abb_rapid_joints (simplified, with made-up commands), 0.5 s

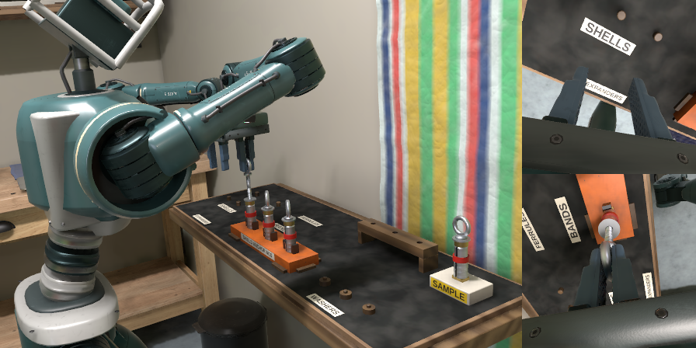R joints 113 6 -97 96 -68 83 -2, 374 58 190, 1 1 -100, -100 2 -1, 8. L joints 105 67 -100 115 -83 91 -118, 405 297 144, 1 0 -100, 25 -97 1, 42. Torso joints 383. Base. Camera -151 -1025 484, 44 86 -25, 88 -48 -8
T_ROB_R: MoveAbsJ [112.7,6.0,-97.4,95.6,-68.2,82.9,-2.2], v10, fine, tool0;
T_ROB_R: g_MoveTo 7.8;
T_ROB_L: MoveAbsJ [105.2,66.7,-99.7,114.6,-82.8,91.1,-118.0], v10, fine, tool0;
T_ROB_L: g_MoveTo 42.1;
Set_torso [382.8];
Set_base [0.0,0.0,0.0];

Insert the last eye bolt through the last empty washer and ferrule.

T_ROB_R: MoveAbsJ [112.0,5.9,-98.1,96.0,-69.1,82.0,-1.9], v20, fine, tool0;
T_ROB_R: g_MoveTo 6.9;
Set_base [-0.2,0.2,0.0];
